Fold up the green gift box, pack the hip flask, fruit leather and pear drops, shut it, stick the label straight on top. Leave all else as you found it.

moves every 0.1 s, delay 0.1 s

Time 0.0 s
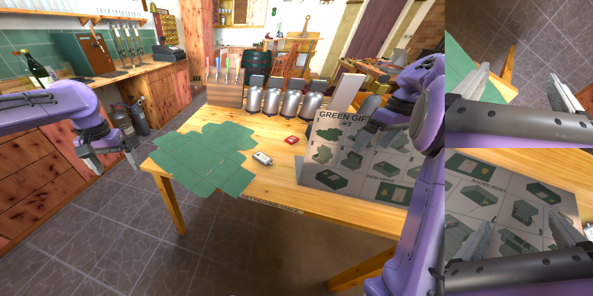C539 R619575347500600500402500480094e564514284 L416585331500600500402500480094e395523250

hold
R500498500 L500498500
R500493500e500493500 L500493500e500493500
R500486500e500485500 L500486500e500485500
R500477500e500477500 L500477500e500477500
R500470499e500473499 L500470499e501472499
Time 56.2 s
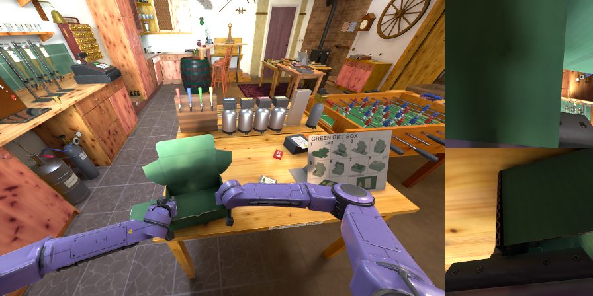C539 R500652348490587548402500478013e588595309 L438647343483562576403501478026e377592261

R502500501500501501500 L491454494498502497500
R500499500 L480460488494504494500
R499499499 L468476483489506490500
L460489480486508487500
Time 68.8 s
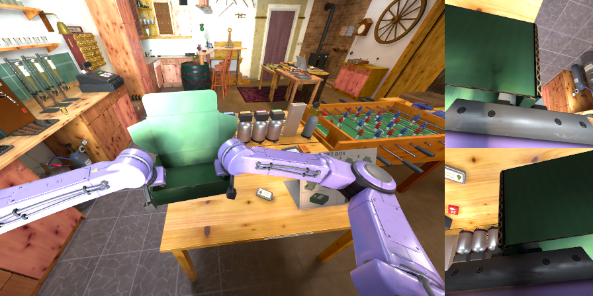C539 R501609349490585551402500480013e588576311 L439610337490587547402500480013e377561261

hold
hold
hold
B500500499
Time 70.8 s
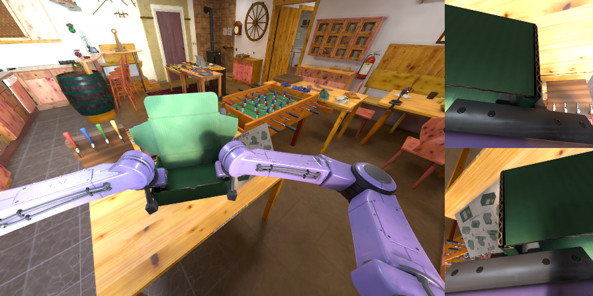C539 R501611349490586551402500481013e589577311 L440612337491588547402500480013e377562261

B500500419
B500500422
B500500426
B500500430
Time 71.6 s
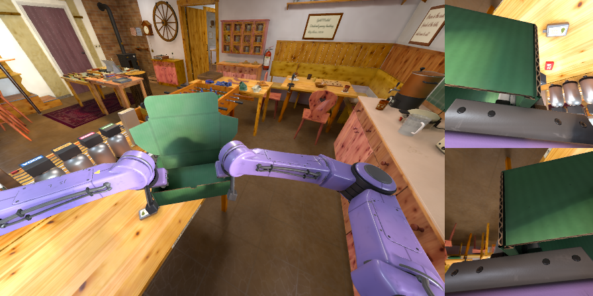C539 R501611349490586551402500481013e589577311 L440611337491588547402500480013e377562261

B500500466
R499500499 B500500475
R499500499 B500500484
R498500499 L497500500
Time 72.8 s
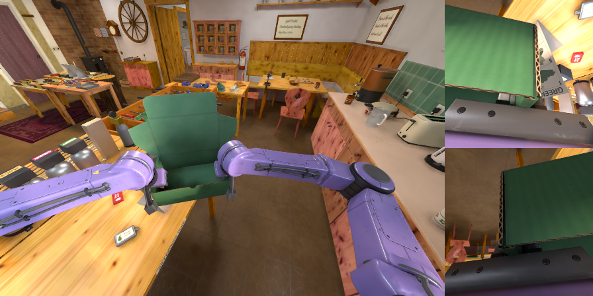C539 R501611349490586551402500480013e588577312 L439611337491588547402500480013e377562261

B563500499
R500500500 B567500499
B569500499
B571500499
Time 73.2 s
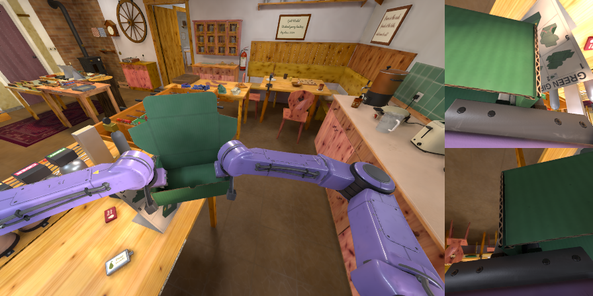C539 R501610349490586551402500480013e588577316 L439611337491588547402500480013e376562265

B572500499
B571500499
B569500499
B566500499
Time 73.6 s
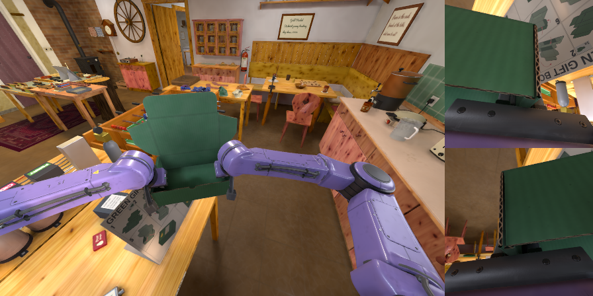C539 R501611349490586550402500480013e588577311 L439612337491588547402500480013e377562261

B563500499
B558500499
B552500499
B544500499
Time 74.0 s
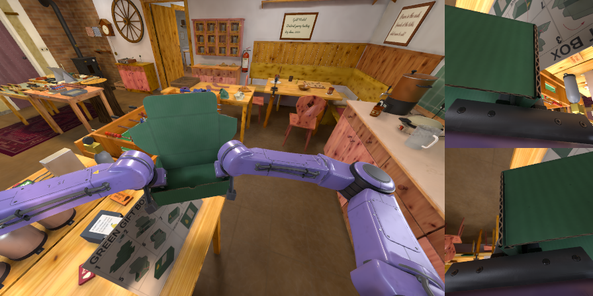C539 R501611349490586550402500480013e588576311 L439612336491588547402500480013e377562260

B537500499
B529500499
B520500500
B511500500
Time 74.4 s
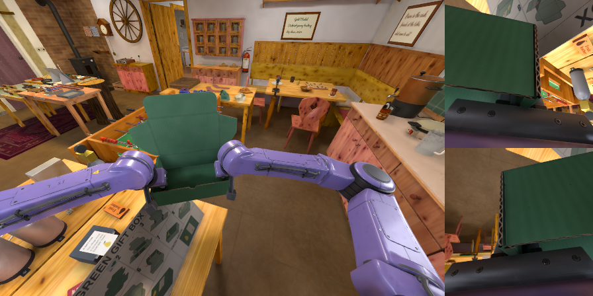C539 R501611349490586550402500480013e588576312 L439612336491588547402500480013e377562261

B503500501
B500500505
B499500513
B500500521
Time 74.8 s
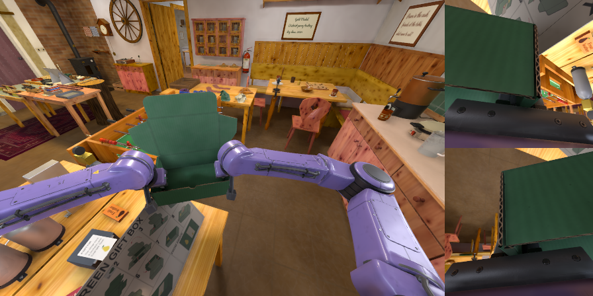C539 R501611349490586550402500480013e588576311 L439612336491588547402500480013e377562260

L498501502 B500500528
B500500533
R499500499 B500500540
R499499497498499501500 L499499499 B500500546
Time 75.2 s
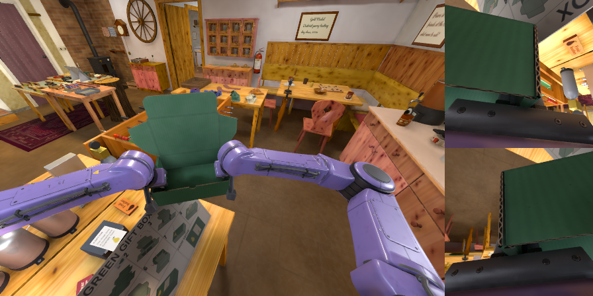C539 R501611349490586550402500480013e588576311 L439612336491588547402500480013e377562260

B500500552
B500500557
L498500501 B500500562
R499500499 B500500567
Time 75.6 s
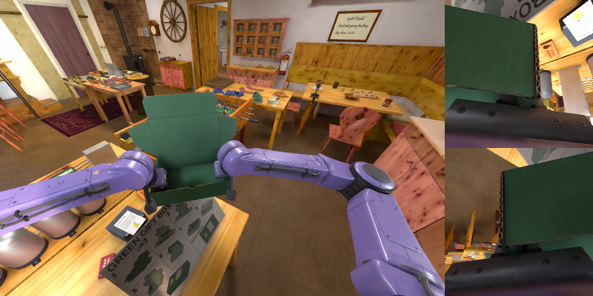C539 R500611349490586551402500480013e588577312 L439612336490588547402500480013e377562261

B500500571
R499499498 B500500575
B500500578
L499500500502499501500 B500500581
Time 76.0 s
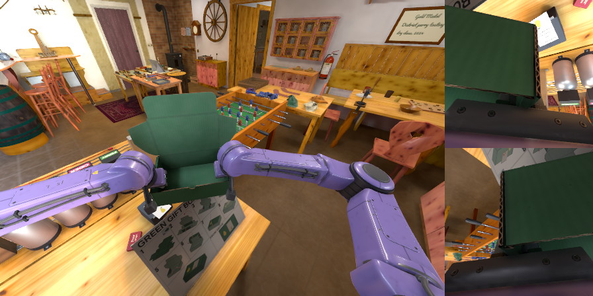C539 R500611349490586551402500480013e588577311 L439612336491588547402500480013e377562260

B500500584
B500500586
B500500587
B500500587
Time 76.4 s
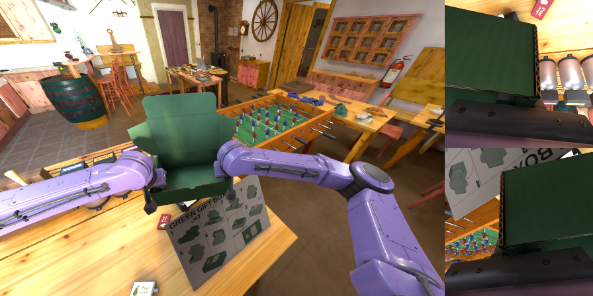C539 R500611349490586550402500480013e588577311 L439612336490588547402500480013e377562260

B500500586
B500500586
B500500585
B500500583
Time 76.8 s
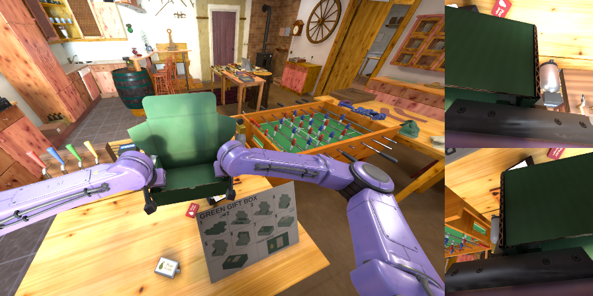C539 R500611349490586550402500480013e588576312 L439612336490588547402500480013e377562260

B500500580
B500500578
B500500575
B500500571
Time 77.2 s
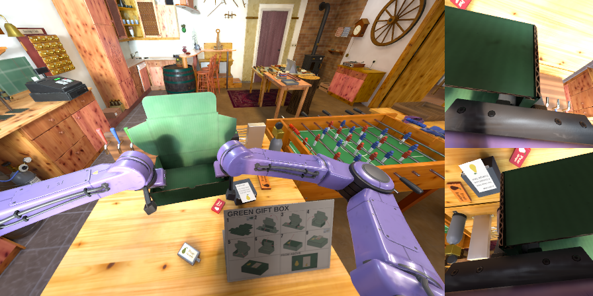C539 R500611349490586550402500480013e588576312 L439612336490588547402500480013e377562260

B500500566
B500500561
B500500555
B500500550
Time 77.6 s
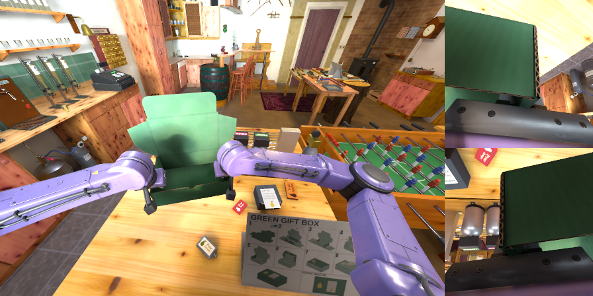C539 R500611349490586550402500480013e588577312 L439612336490588547402500480013e377562260

R501499499 L501499501 B500500544
B500500538
B500500531
R501500499 B500500525
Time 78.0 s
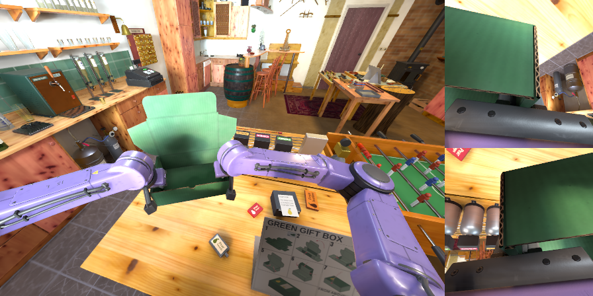C539 R500611349490586550402500480013e588577312 L439612336490588547402500480013e377562261

L501500501 B500500518
R502500499 B500500511
L501500501
L501500501502500501500
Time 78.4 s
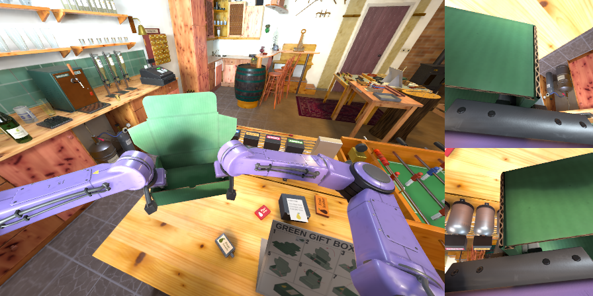C539 R501611349490586550402500480013e589577312 L439612337490588547402500480013e377562261

hold
hold
hold
R500499499500500500500 L500500500500500500500
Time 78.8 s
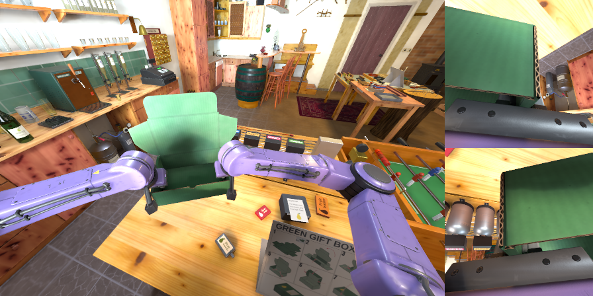C539 R501611349490586550402500480013e588577311 L439612337490588547402500480013e377562261

B500500506
B500500520
R499499500 L499500499 B500500533
B500500535
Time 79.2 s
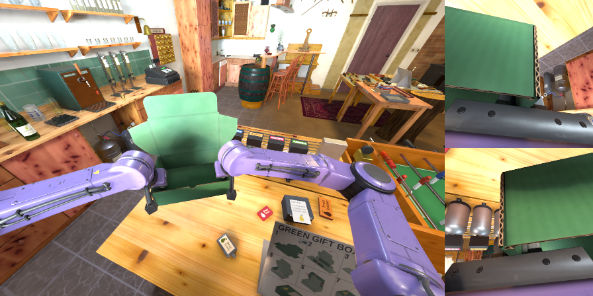C539 R501611349490586550402500480013e589576310 L439611337490588547402500480013e377562262

B500500523
hold
L503499500
hold
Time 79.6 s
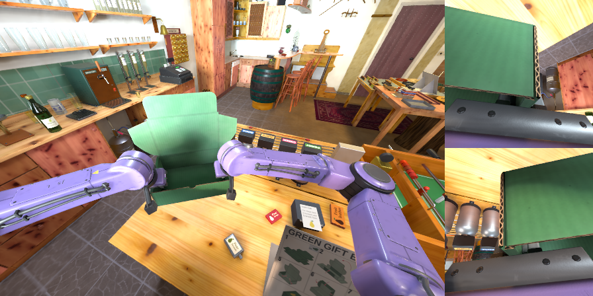C539 R501610349490586550402501480013e589576312 L440612337491588547402501480013e378562261

hold
L499500500
R498499499
hold
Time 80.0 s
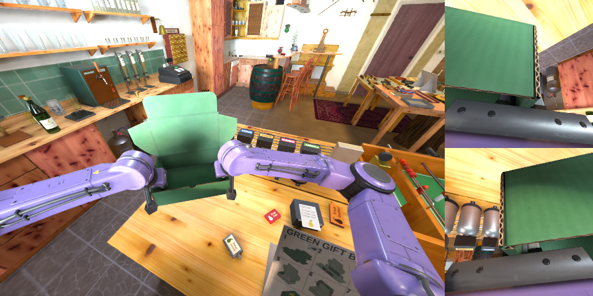C539 R501611349490586550402500480013e588576311 L439611337491588547402500480013e377562261

hold
R504501501 L504502501
R516512508 L516512509
R530525516 L530525517501500500500
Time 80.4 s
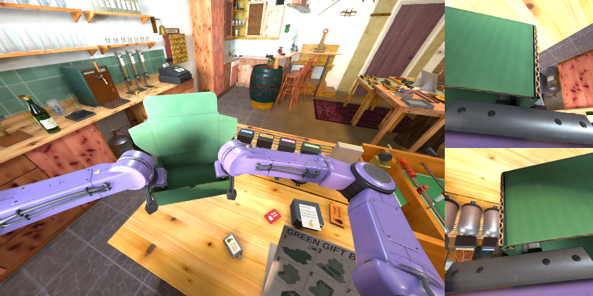C539 R501611349490586550402500480013e588576311 L440612337491588547402500480013e377562261

R542536523e535522478 L543535524e532510541
R549542526499500501500e536523475 L550540528502501501500e537514544
R550545526e533521474 L551544528e541519543
R546548523499501500500e528518476 L546547525e541522539
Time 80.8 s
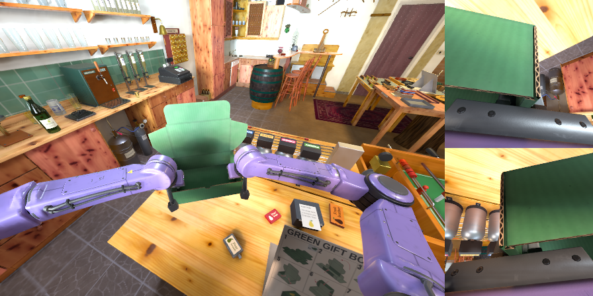C539 R514622356489586550402500480013e598582306 L452622344490588547402500480013e385564272

R533555517e518518482 L534554518e533527529
R521562510e509520488 L521561511e523531520
R510568505e501521494 L511567506e516535511
R504571502e496524497 L505570502e512536508
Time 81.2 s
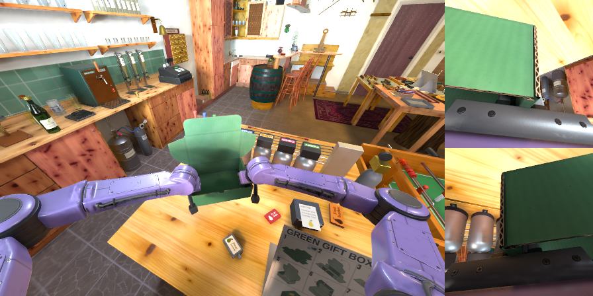C539 R524639362490586550402500480013e605588299 L463640350490588547402500480013e396571282

R501572500e492525499 L502571500e511537505
R500572498e489526500 L501571499e511537503
R500572498e487526501 L501571499e513538502
R499570498e485526501 L501570499e514537502
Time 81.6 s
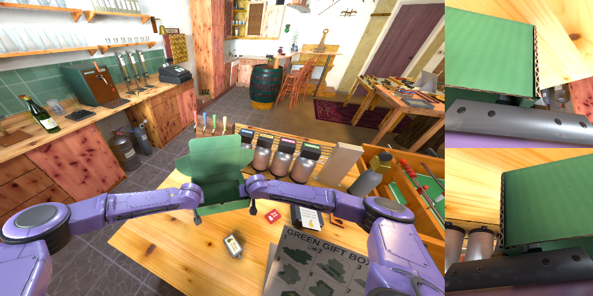C539 R525662363490586550402500480013e604596298 L463662351490588547402500480013e401583284

R499562498e485524502 L500561499e514533500
R499549498e487519501 L500549499
R499531498 L500530499
R499517498498500500515 L501515499502501500515
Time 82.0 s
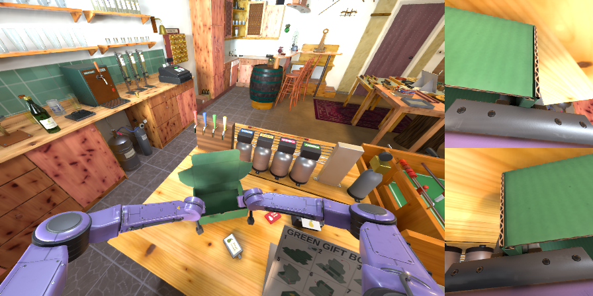C539 R525681362490586551402500480013e600603298 L463681350490588547402500480013e405593285

hold
L500501500
hold
hold
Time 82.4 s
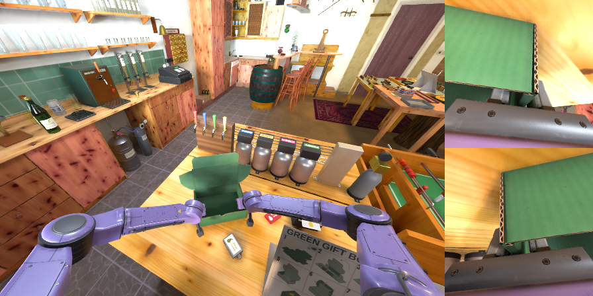C539 R525684362490586549402500480028e599605298 L464684350491587549402500481028e406596285

hold
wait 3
L501499498
L501498497
L501497496
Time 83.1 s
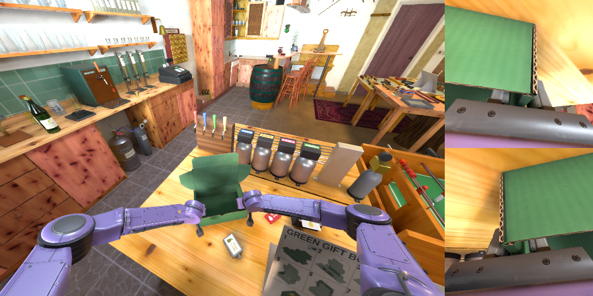C539 R525684362490587549402500480028e599605298 L464684350491587549402500481028e406596285

hold
hold
L500499500
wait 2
R500477500 L501476500
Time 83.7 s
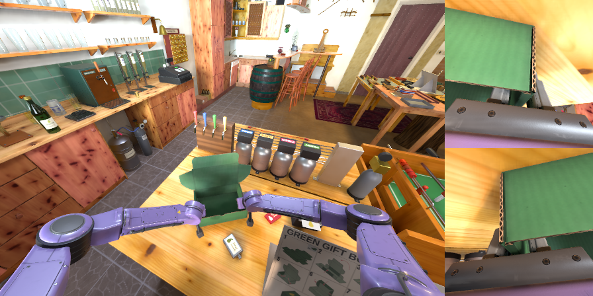C539 R525684362490587549402500480028e599605298 L464683349491587549402500481028e406595285

R501455500 L501453499e489476501
R502440500500498499500 L507437495499498500500e488468501
R505441498499495498500 L514437486496497499500e494468503
R510454497499489496500 L529451473492494497500e506474507
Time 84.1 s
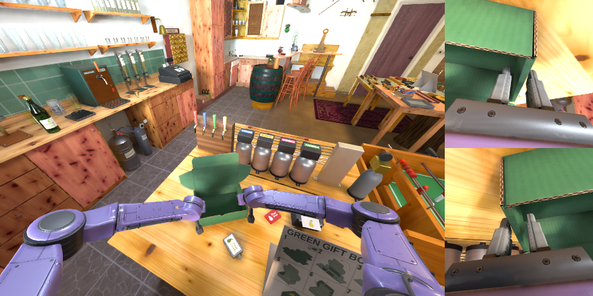C539 R525676362490586549402499480028e601601298 L464675349491587549402500481028e403589285

R514469495498483495540 L541468461488492496540e518482511
R518482494497478493540 L551485451485490495540e529492514
R519489494497476493540 L556496447484488494540e533498514
R518494493497476493516 L557509446483488494517e540506514
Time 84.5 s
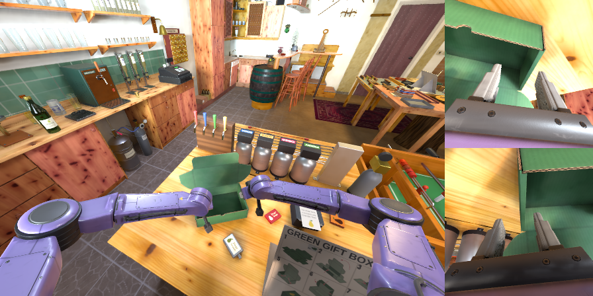C539 R529661361487588546406504465064e607594296 L475659339491592539404502473068e406582288

R518496493497476493500 L556519448482488493500e542513512
R517498493497476493500 L555529451482488493500e543520509
R517500493497475492500 L555534454483488493500e542527505
R517503493497475492500 L555538455483488493500e544531502
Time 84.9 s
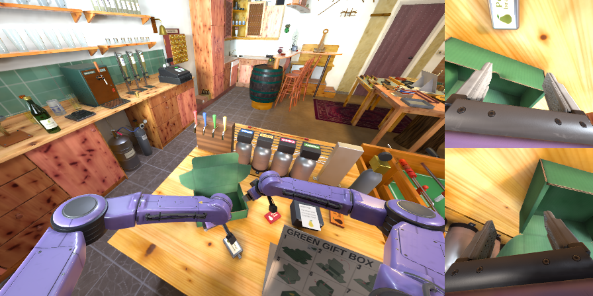C539 R534660359483590540417509444080e611590292 L491663325493597523408502462085e419585292

R517504493497475492500 L552537458484489494500e540532498
R517506492497475493500 L537528469488492495500
R517507492497476493500 L521516482
R516509492497476493500
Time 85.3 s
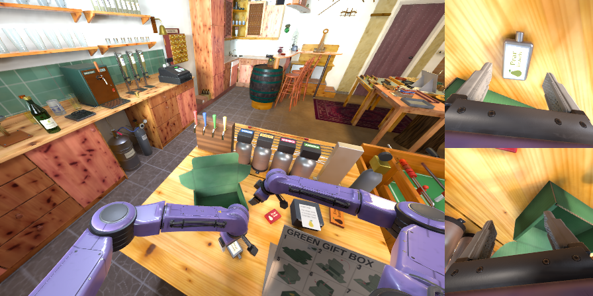C539 R540661357481593531439513422080e614589289 L509675310498600502414500449085e432595292

R515510492497476492500
R515511492497475492500
R516512492497475493500
R516512492497475493500
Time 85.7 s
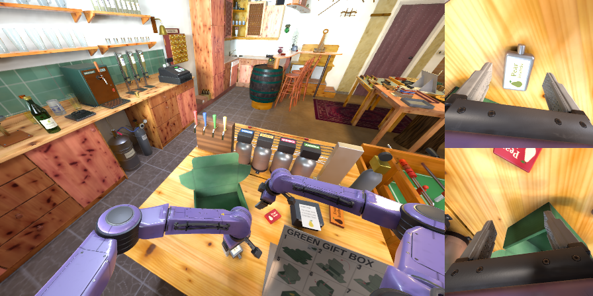C539 R544663354481595523460514409080e615588288 L511677308500600500415500448085e433596291

R516512492497476493500e501505497
R516511492497476493500e501505497
R516512492497476492500e500504499
R516512492497475492500
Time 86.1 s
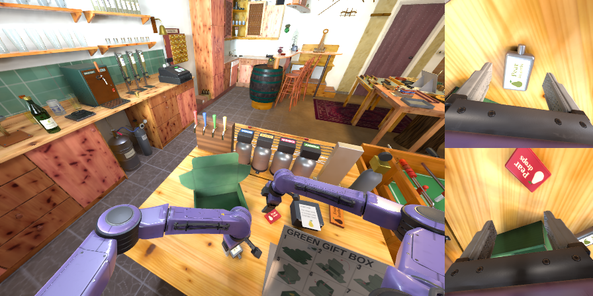C539 R550668352483598514491513401080e616589287 L511677308500600500415500448085e433596291

R516512492497475492500
R516511492497475493500
R517512493497476493500
R517512492497476493500
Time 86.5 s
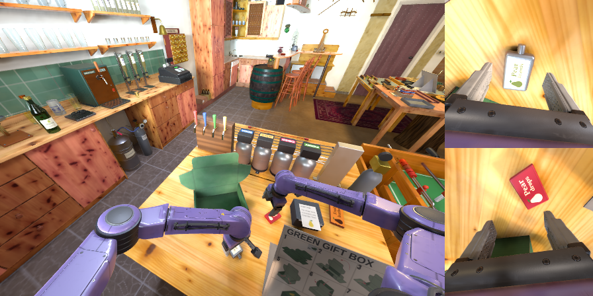C539 R555671349489599507519509402080e615589287 L511677308500600500415500448085e433596291

R517513492497476493500
R517513493497476492500
R516514493498477493500
R512510495498483495500
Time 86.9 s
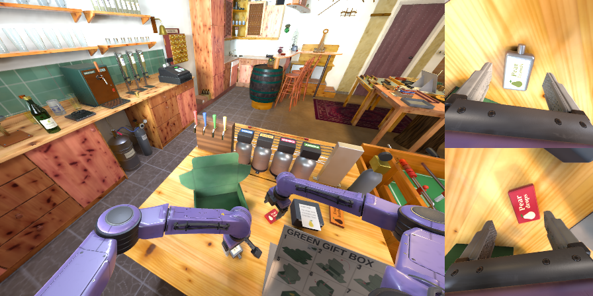C539 R561675347495600502544504410080e615589288 L511677308500600500415500448085e433596291

R507506497499490497500
hold
hold
hold
